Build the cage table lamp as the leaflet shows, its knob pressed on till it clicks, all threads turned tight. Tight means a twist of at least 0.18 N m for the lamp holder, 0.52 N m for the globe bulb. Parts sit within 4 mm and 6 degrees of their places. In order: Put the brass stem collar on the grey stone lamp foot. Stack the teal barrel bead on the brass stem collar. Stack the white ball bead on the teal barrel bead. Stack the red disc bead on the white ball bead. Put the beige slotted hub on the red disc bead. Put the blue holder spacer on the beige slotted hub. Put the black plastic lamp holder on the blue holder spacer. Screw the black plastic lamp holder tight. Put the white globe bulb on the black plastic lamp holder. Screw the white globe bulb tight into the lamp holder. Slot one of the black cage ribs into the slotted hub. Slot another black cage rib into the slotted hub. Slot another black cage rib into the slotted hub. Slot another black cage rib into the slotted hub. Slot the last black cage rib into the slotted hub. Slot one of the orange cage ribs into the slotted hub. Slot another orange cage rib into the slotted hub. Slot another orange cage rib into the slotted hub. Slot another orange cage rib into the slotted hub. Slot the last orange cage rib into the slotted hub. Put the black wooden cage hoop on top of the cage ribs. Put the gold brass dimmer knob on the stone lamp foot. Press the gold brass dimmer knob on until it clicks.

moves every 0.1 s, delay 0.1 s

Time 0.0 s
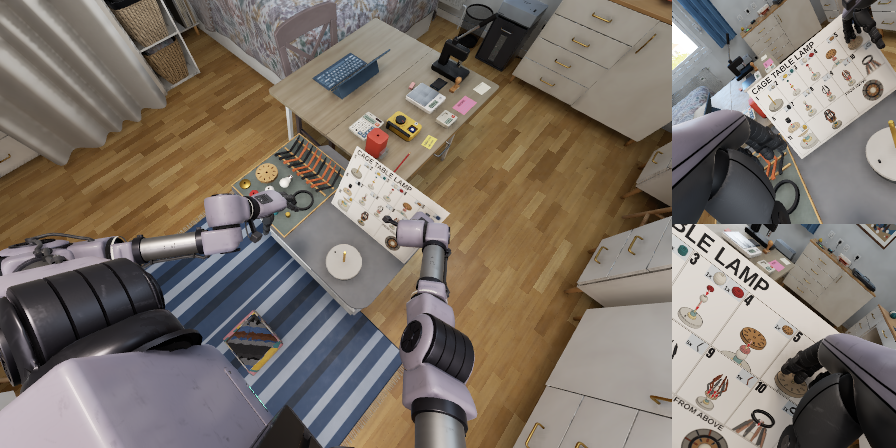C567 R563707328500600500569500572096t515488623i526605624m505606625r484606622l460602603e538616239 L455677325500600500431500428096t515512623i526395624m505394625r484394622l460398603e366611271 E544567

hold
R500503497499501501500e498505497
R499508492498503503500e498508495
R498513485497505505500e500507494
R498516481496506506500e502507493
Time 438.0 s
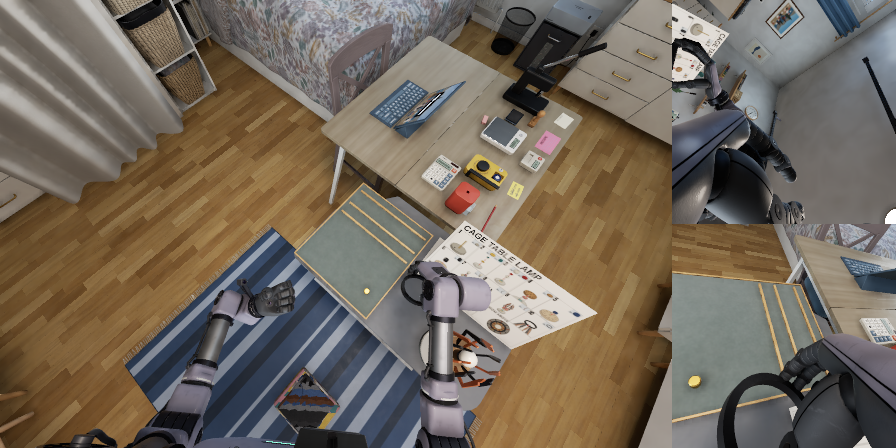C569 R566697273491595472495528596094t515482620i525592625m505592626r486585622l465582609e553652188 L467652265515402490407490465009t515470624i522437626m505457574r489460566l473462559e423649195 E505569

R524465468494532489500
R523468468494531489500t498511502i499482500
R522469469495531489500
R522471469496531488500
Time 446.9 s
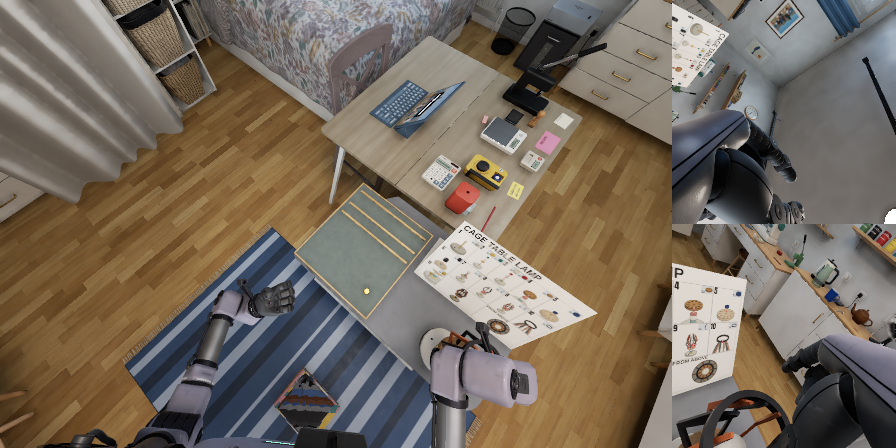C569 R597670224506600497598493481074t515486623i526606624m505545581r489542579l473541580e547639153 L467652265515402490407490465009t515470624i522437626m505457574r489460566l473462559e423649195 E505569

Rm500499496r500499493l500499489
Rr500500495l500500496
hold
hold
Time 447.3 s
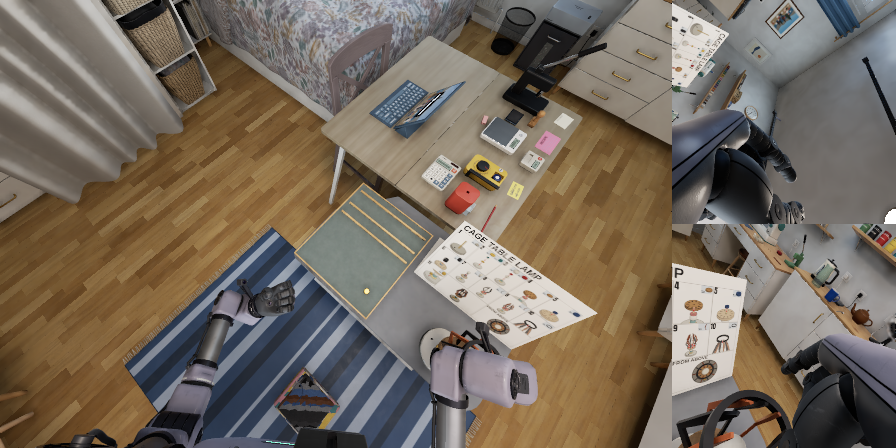C569 R597670224506600497598493481072t515488623i526605624m505543574r489540567l473537560e547639153 L467652265515402490407490465009t515470624i522437626m505457574r489460566l473462559e423649195 E505569

R496500511501494502500t500507502i500496501
R492501523502487505500t499511502i499493501
R487504533504480508500t500513501i499490501
R483507539505476509500t500512500i499490500
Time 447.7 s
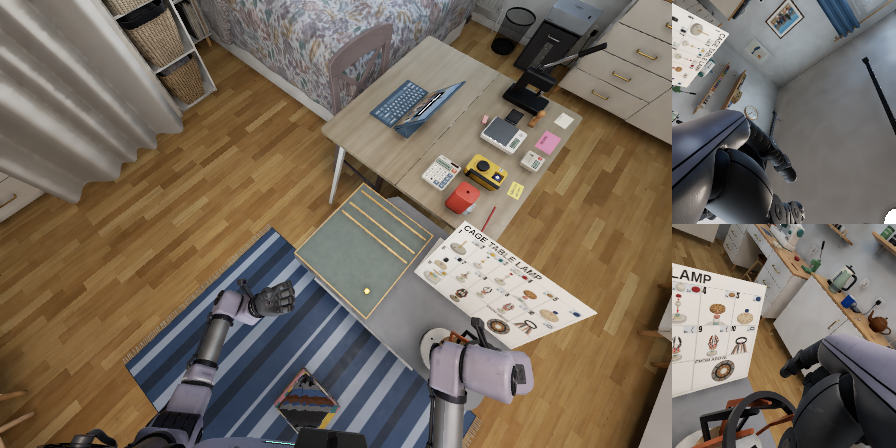C569 R594671231502600499600498494061t515496625i525599626m505543574r489540566l473537559e545640155 L467652265515402490407490465009t515470624i522437626m505457574r489460566l473462559e423649195 E505569

R480513540505473510500t500510500i499490500
R477520541505470511500t500510500i499490500
R476525537506470510500t500511500i499490500
R474530535506470510500t500511500i499489500
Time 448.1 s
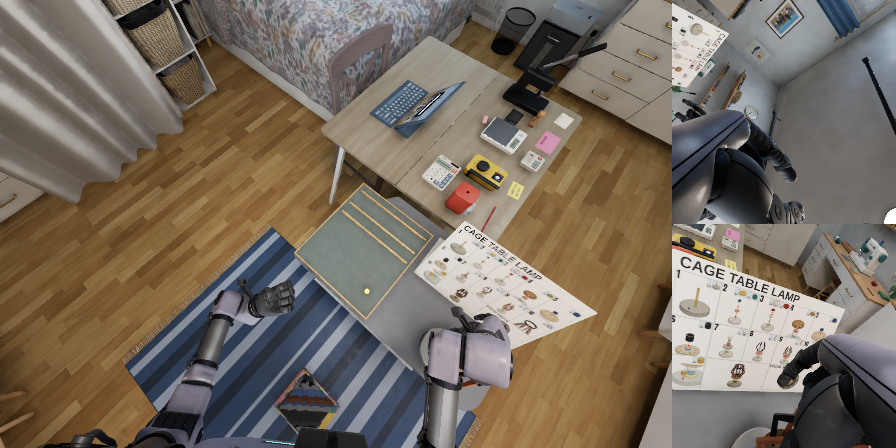C569 R585677248486599503593512535041t515509625i524586626m505543574r489540566l473537559e543643161 L467652265515402490407490465009t515470624i522437626m505457574r489460566l473462559e423649195 E505569

R473534531506472510500t500511500i499489500
R473536529506473509500t500508500i499489500
R473536525505474508500t500507500i500495500
R471537523505474508500t500501500i500495500
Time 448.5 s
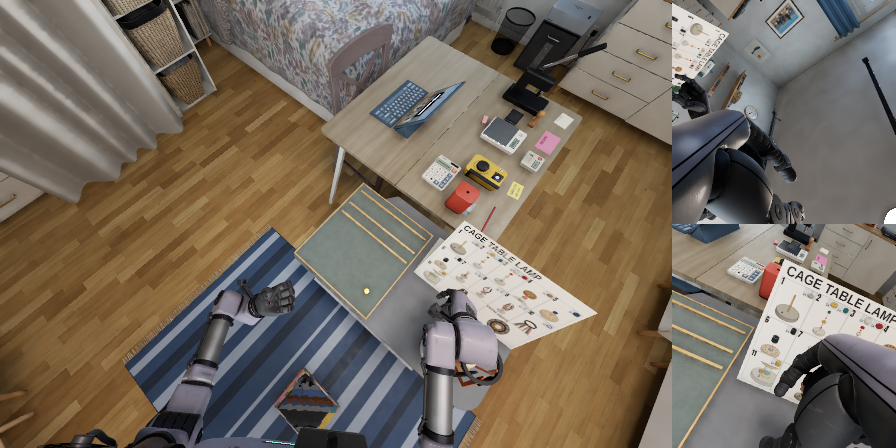C569 R573692261472596502569519570022t515521625i523573626m505543574r489540566l473537559e546645164 L467652265515402490407490465009t515470624i522437626m505457574r489460566l473462559e423649195 E505569

R471539522506475509500t500502500i500497500
R471540521506476509500t500502499i500495499r500500499
R471540519506477508500t500509498i499490498m500500498r500500498l500500498
R470541518506477509500t499500500i500499500m500500501r500499500l500500501
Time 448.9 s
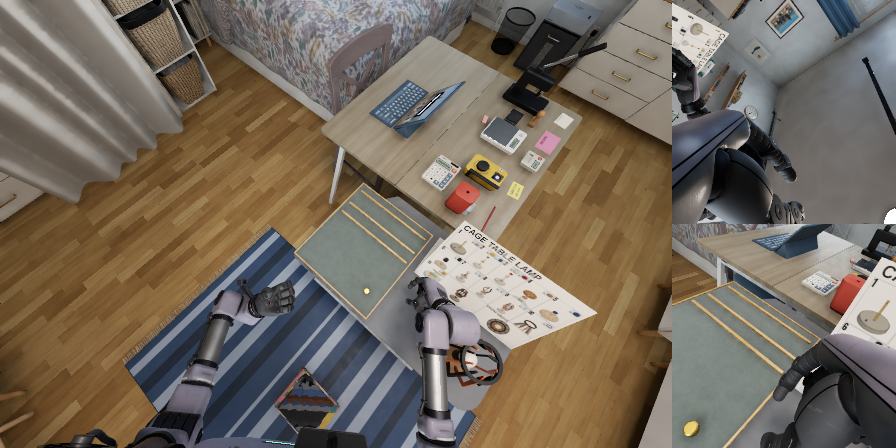C569 R560708271461592496536519591016t515524624i522568625m505543574r489540566l473537559e549648171 L467652265515402490407490465009t515470624i522437626m505457574r489460566l473462559e423649195 E505569

R471541515506478509500t500505499i500495499m500500499r500500499l500501500
R471541514506479509500t500497501i501505501m500500501r500500501l500500501
R473539511506481509500
R475537508505483508500
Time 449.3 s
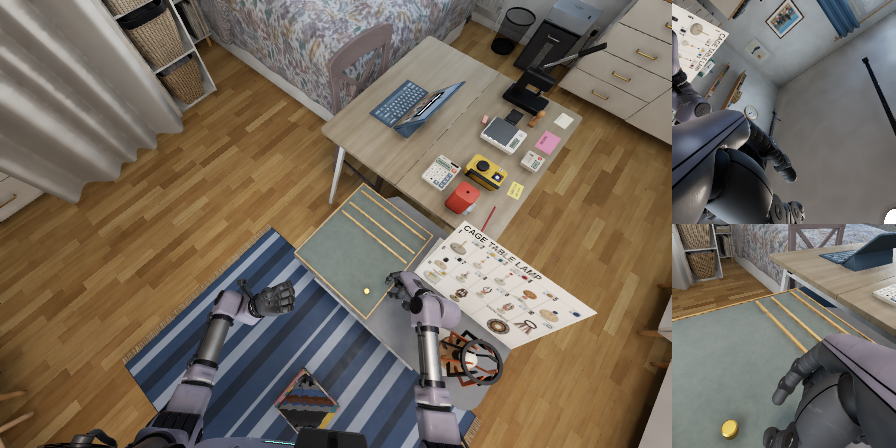C569 R546726277452587489503513599012t515527624i522565625m505543574r489540565l473538559e552651183 L467652265515402490407490465009t515470624i522437626m505457574r489460566l473462559e423649195 E505569

R481530503503489506500
R485523499502494503500
R492513498
R497504499
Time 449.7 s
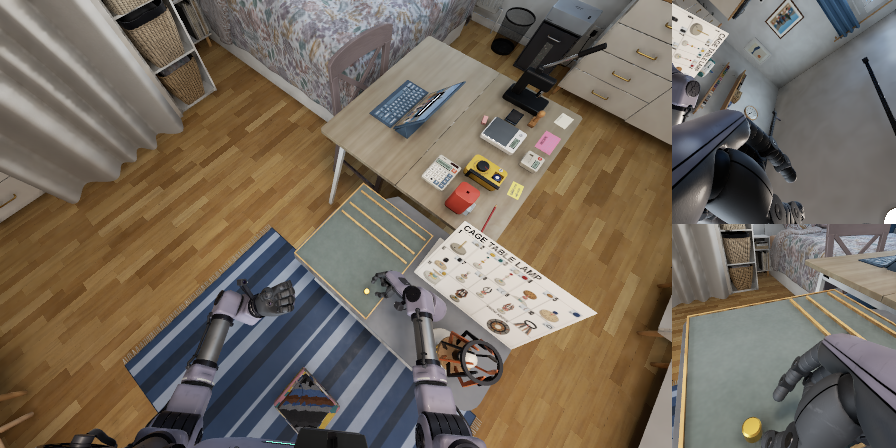C569 R539737278448584486487509599016t515525624i522568626m505543574r489540566l473537559e554653194 L467652265515402490407490465009t515470624i522437626m505457574r489460566l473462559e423649195 E505569

hold
hold
R495508498500500501500
R491515496
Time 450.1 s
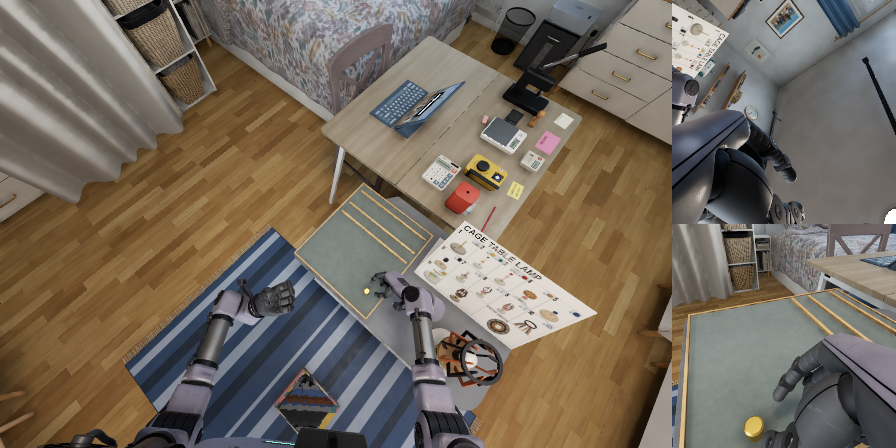C569 R538738278448584486487508599016t515525624i522568626m505543574r489540566l473537559e554653194 L467652265515402490407490465009t515470624i522437626m505457574r489460566l473462559e423649195 E505569

R489517496
R490515497
R492512498
R494508498t500502500i500499500
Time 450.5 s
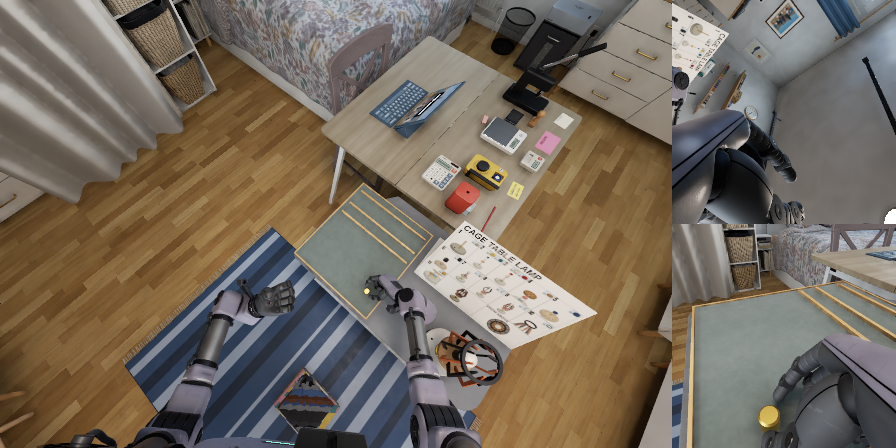C569 R534745277447583486487508599016t515525624i522568626m505543574r489540566l473537559e552653197 L467652265515402490407490465009t515470624i522437626m505457574r489460566l473462559e423649195 E505569

R497504499t500506500i500495500
Ri499492500
Rt500505500i500495500
Rt500504500i500497500
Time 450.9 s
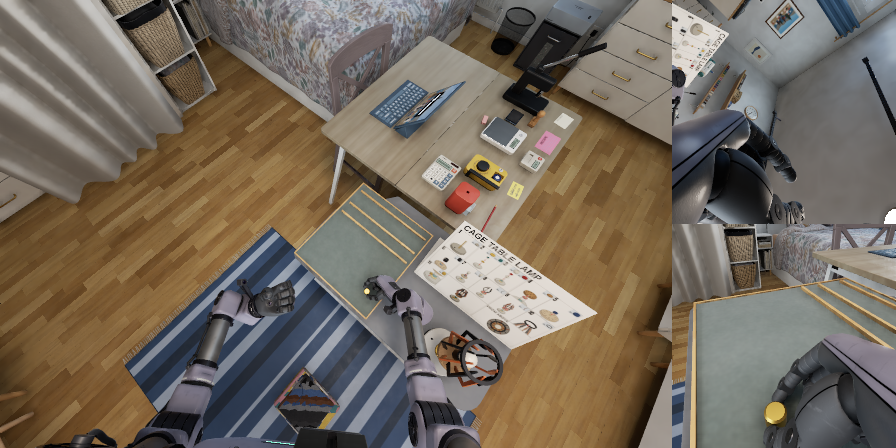C569 R533746276447584486487508599009t515529624i522564626m505543574r489540566l473537559e551653199 L467652265515402490407490465009t515470624i522437626m505457574r489460566l473462559e423649195 E505569

Rt501504499i500496499
Rt501507497i500492497m500500497r500500498l500500498
Rt501511497i499488496r500500497
Rm500500497l500500497
Rm500500497r500500497
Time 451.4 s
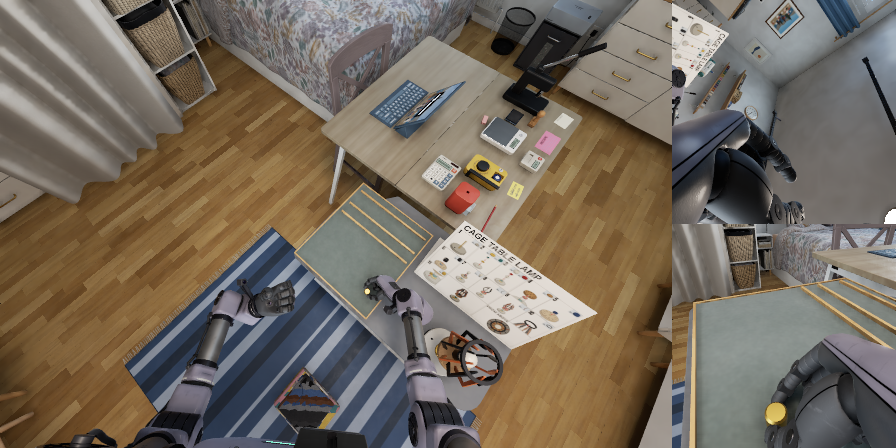C569 R533746276447584486487508599007t514530624i522562625m505543572r489540564l473537558e551653199 L467652265515402490407490465009t515470624i522437626m505457574r489460566l473462559e423649195 E505569

Rt502511497m500500497r500500497l500500498
Rm500500497l500500498
Rt503511497m500500497r500500497l500500498
hold
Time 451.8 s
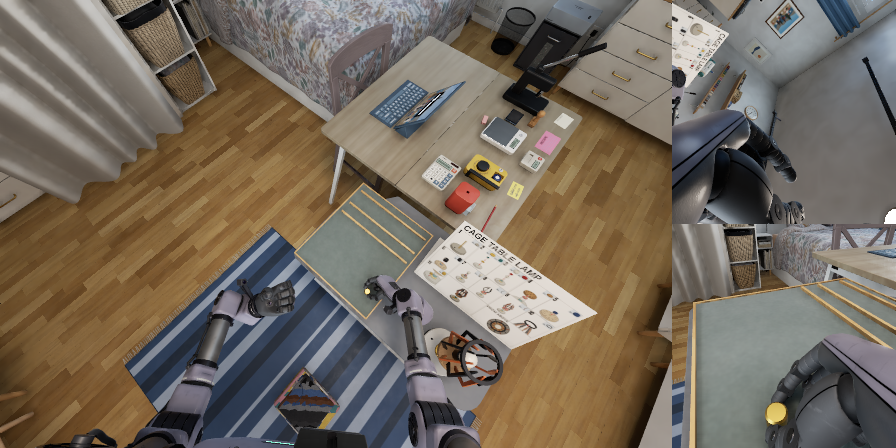C569 R533746276447584486487508599007t514531624i522562625m505544568r489540561l473537555e551653199 L467652265515402490407490465009t515470624i522437626m505457574r489460566l473462559e423649195 E505569

Rm500500497r500501497l500501498
R500499500
R500489500500498499500m500500497r500501498l500501498
R501479499501495498500
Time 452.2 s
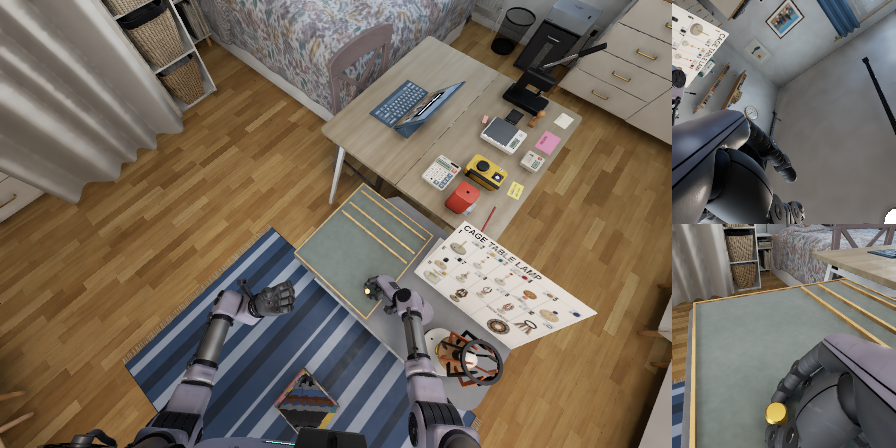C569 R533746276447584486487508599007t514531624i522562625m505544565r488541557l473538553e551653198 L467652265515402490407490465009t515470624i522437626m505457574r489460566l473462559e423649195 E505569

R504476496502487494500
R508478493503478490500m500501499r500501499l500501499
R510482491504473488500
R512485488504470488500
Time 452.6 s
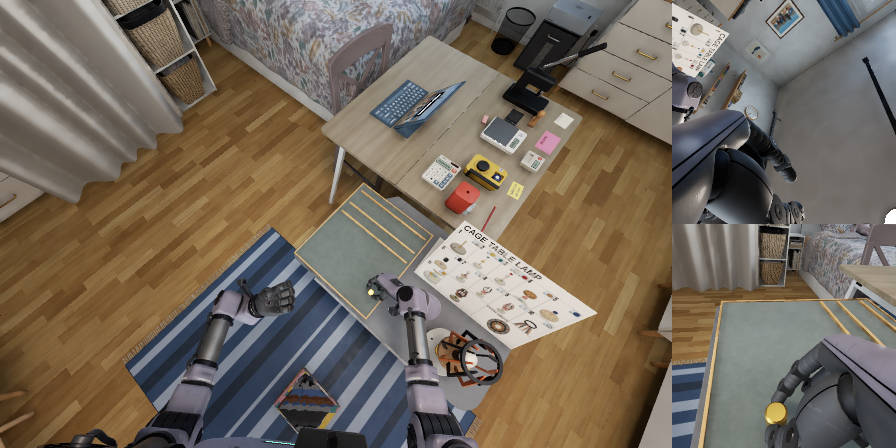C569 R536736274461589479465507594007t514531624i522562625m505544563r488542556l472539551e550652194 L467652265515402490407490465009t515470624i522437626m505457574r489460566l473462559e423649195 E505569

R514488485504469488500
R516490485503469489500
R517492484502468490500
R518492483502468491500
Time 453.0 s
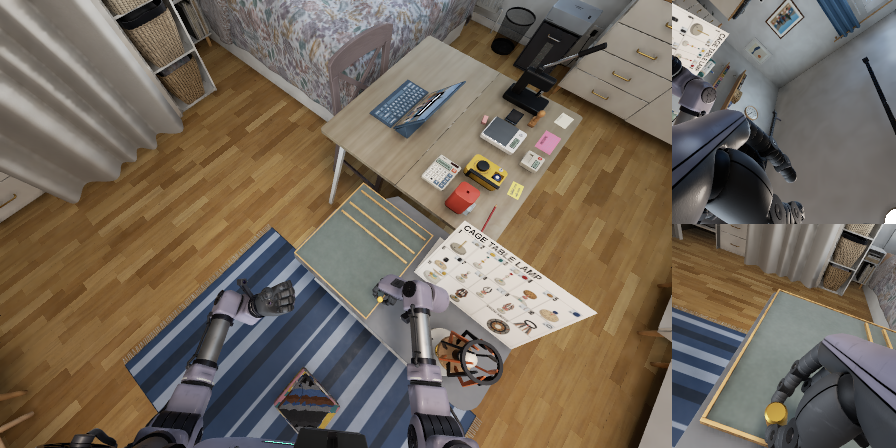C569 R543731267489595472429512569007t514531624i522562625m505545563r488542556l472539551e550652193 L467652265515402490407490465009t515470624i522437626m505457574r489460566l473462559e423649195 E505569

R518494482501468492500
R519496480499467492500
R519496482498468493500
R519496482497468494500
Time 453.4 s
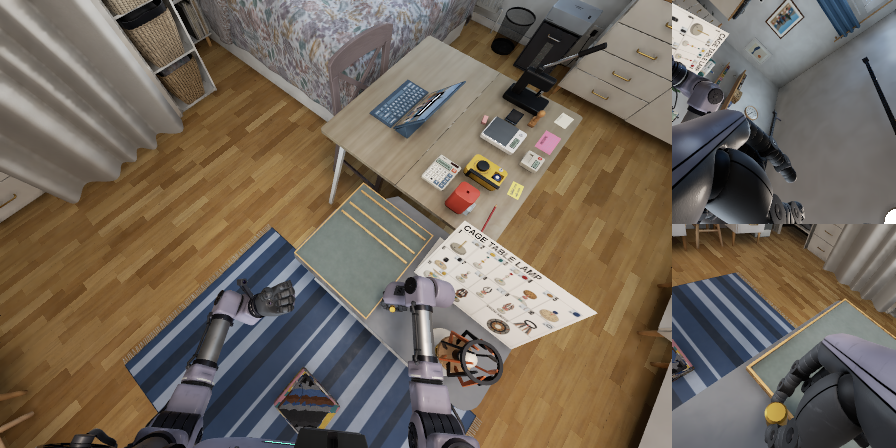C569 R552729259514596474407521529007t514531624i522562625m505545563r488542556l472539551e550653194 L467652265515402490407490465009t515470624i522437626m505457574r489460566l473462559e423649195 E505569

R520498481495468495500
R520499481494468495500
R520499481493468495500
R520500481491468496500
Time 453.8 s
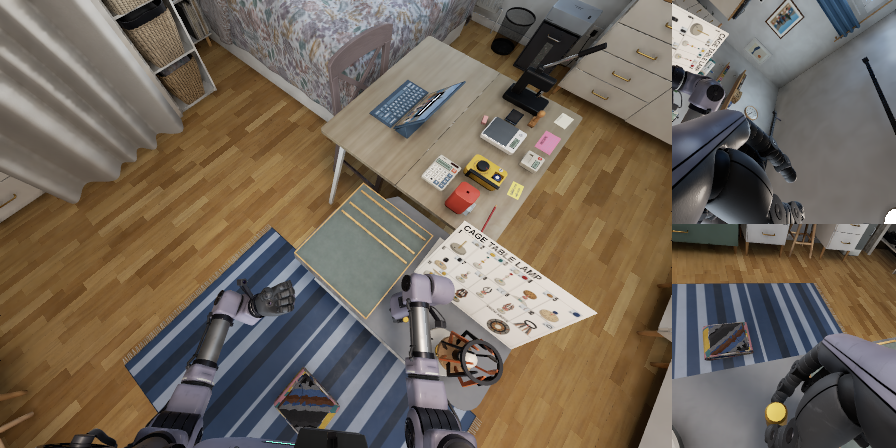C569 R561728251532592480406529482007t514531624i522562625m505545563r488542556l472539551e549653196 L467652265515402490407490465009t515470624i522437626m505457574r489460566l473462559e423649195 E505569

R520502482489468497500
R520504483487469497500
R519505485486471498500
R518507486484472499500
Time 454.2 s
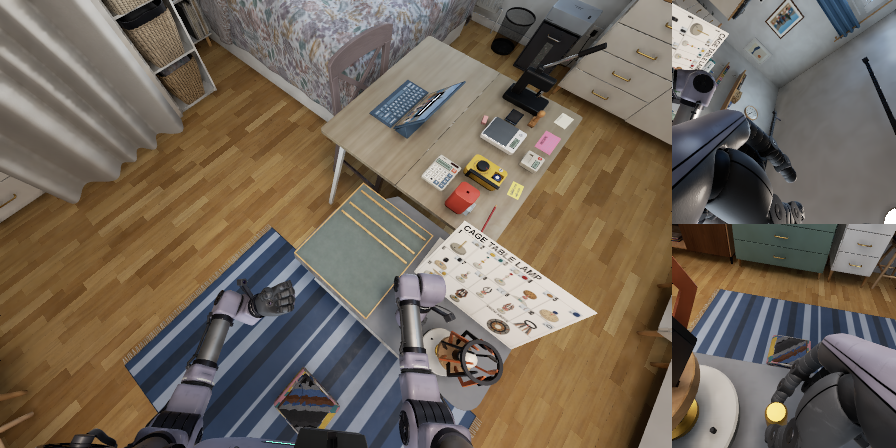C569 R571728244545588483426525438007t514531624i522562625m505545563r488542556l472539551e546652199 L467652265515402490407490465009t515470624i522437626m505457574r489460566l473462559e423649195 E505569

R516510488485476500500
R514513491487481500500
R512514493492488500500
R508512496497495500500
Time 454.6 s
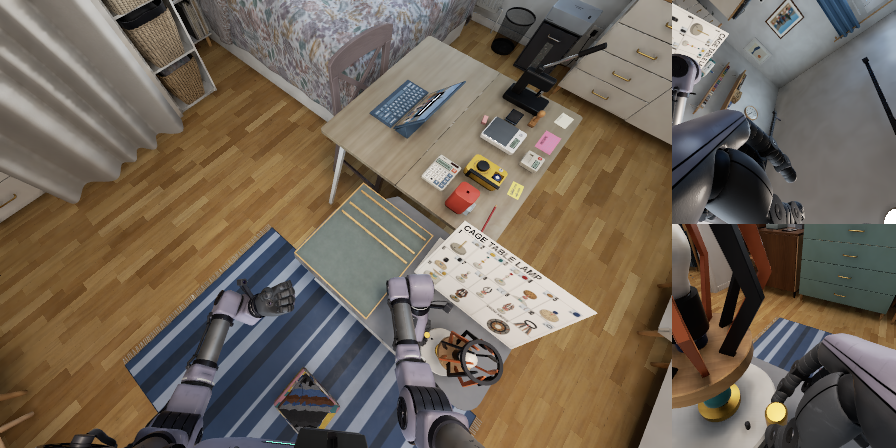C569 R578733239550584481450510414007t514531624i522562625m505545563r488542556l472539551e546652206 L467652265515402490407490465009t515470624i522437626m505457574r489460566l473462559e423649195 E505569

R504508498
hold
R500500500500500500500
hold
hold
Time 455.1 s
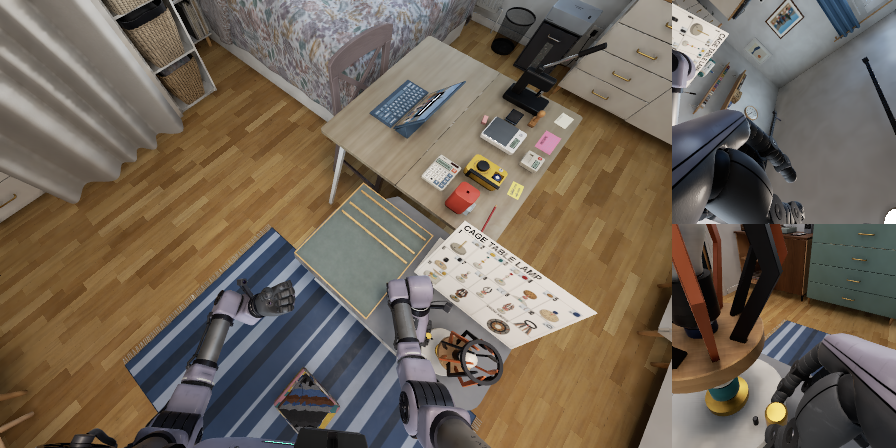C569 R579735238551584481452509413007t514531624i522562625m505545563r488542556l472539551e547652208 L467652265515402490407490465009t515470624i522437626m505457574r489460566l473462559e423649195 E505569

hold
R506501497
R512502494
R514503494
R511504496
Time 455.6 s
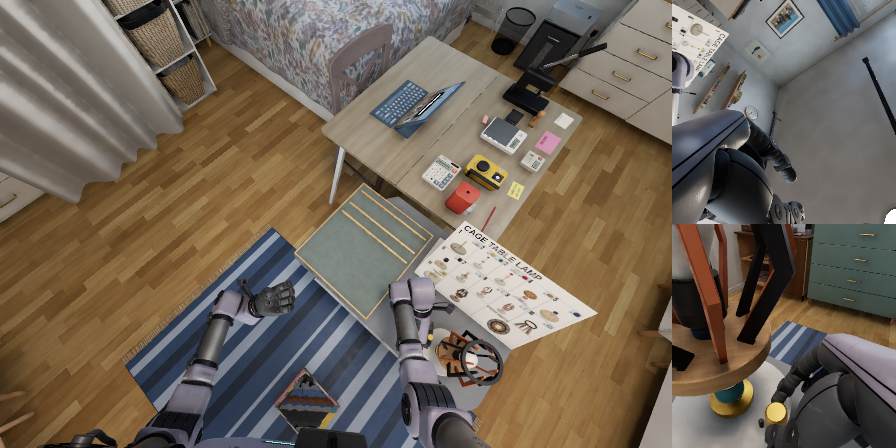C569 R582736237551584481452509413007t514531624i522562625m505545563r488542556l472539551e549652207 L467652265515402490407490465009t515470624i522437626m505457574r489460566l473462559e423649195 E505569

R506503498
hold
hold
hold
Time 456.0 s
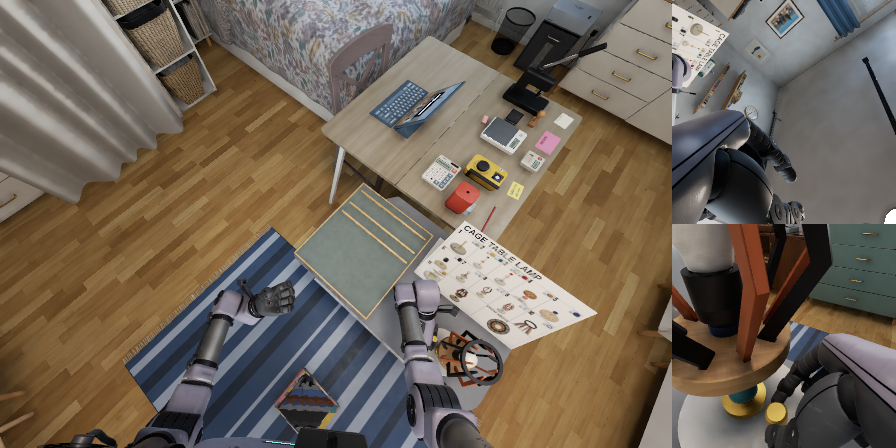C569 R585737236551584481452509413007t514531624i522562625m505545563r488542556l472539551e551652206 L467652265515402490407490465009t515470624i522437626m505457574r489460566l473462559e423649195 E505569

hold
R500502500
R500504500
R500504501
R500504500
R500505500
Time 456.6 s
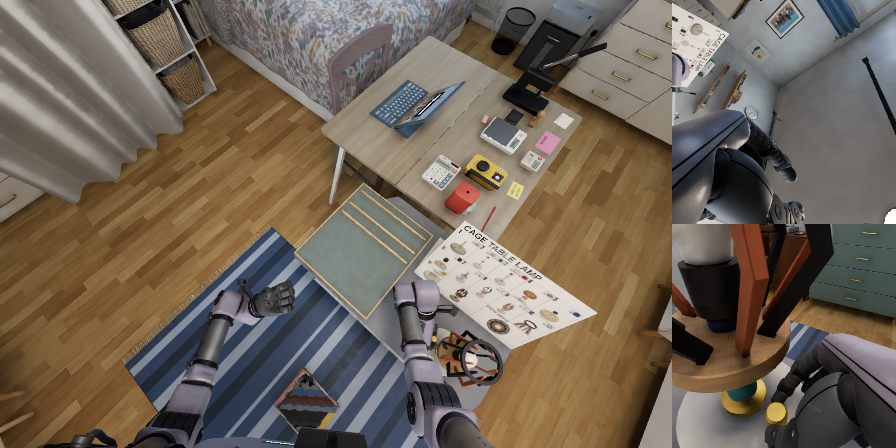C569 R585738236551584481452509413007t514531624i522562625m505545563r488542556l472539551e551652208 L467652265515402490407490465009t515470624i522437626m505457574r489460566l473462559e423649195 E505569

R500505500
R500504500t504511497r500501500l500501500
R500503500
hold
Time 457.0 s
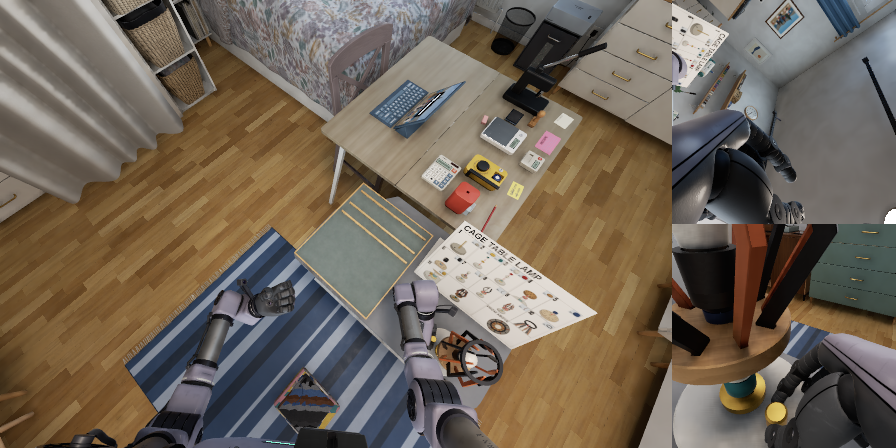C569 R585740236551584481452509413007t515531624i522562625m505545563r488543556l472540551e551652209 L467652265515402490407490465009t515470624i522437626m505457574r489460566l473462559e423649195 E505569

hold
hold
Rt501506498i500495498
Rt499500500i500499500
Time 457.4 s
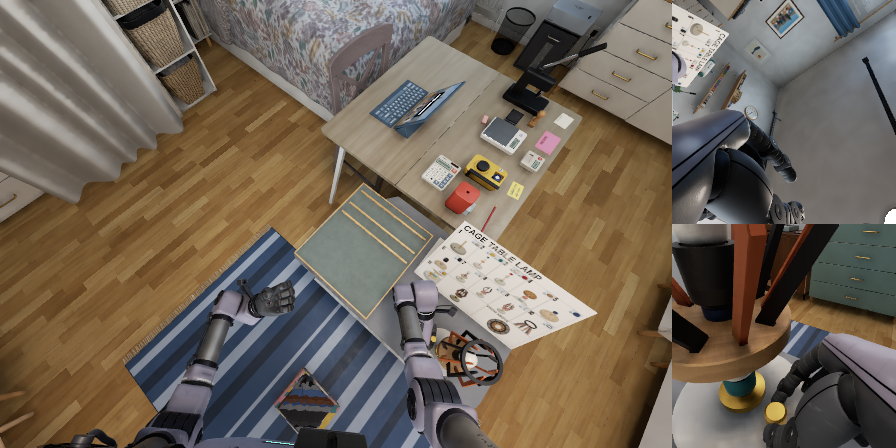C569 R585741236551584481452509413007t516531624i522562625m505545563r488543556l472540551e551652209 L467652265515402490407490465009t515470624i522437626m505457574r489460566l473462559e423649195 E505569

Rt500499500i500501500
hold
Rt501499500i500501500
Rt500499500
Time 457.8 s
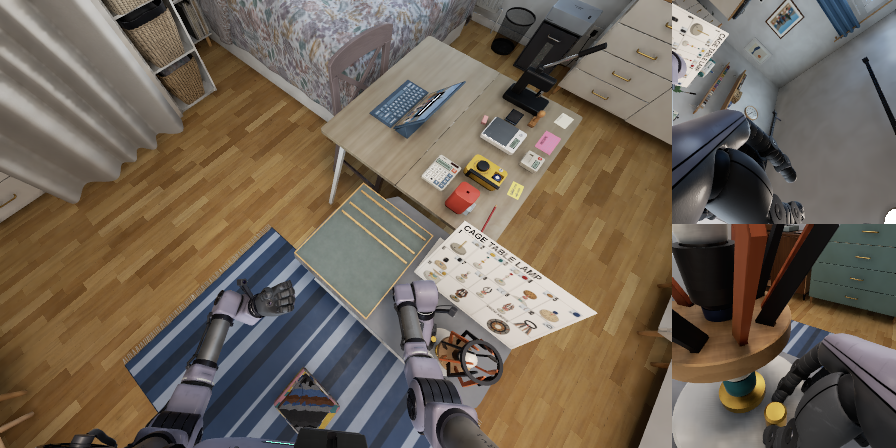C569 R585741236551584481452509413010t516529624i522564626m505545563r488543556l472540551e551652209 L467652265515402490407490465009t515470624i522437626m505457574r489460566l473462559e423649195 E505569

Rt500497500i500503500
hold
Ri500502500m500499502r500499502l500499502
Rm500499506r500498506l500499504
